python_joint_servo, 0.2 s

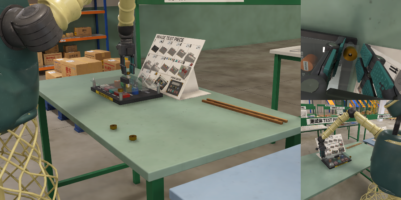R joints 123 10 26 88 -40 -46 -14, 827 -102 81, 0 0 -100, 78 -62 1, 33. Torso joints 681. Base. Camera -847 -1113 466, 85 45 -27, 46 -89 -3
arm.servo_j([2.141, 0.179, 0.454, 1.544, -0.700, -0.796, -0.250])
arm.gripper.move(0.033)
torso.move(0.681)
base.move(0.000, 0.000, 0.000)

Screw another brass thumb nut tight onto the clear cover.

arm.servo_j([2.095, 0.257, 0.561, 1.542, -0.842, -0.860, -0.674])
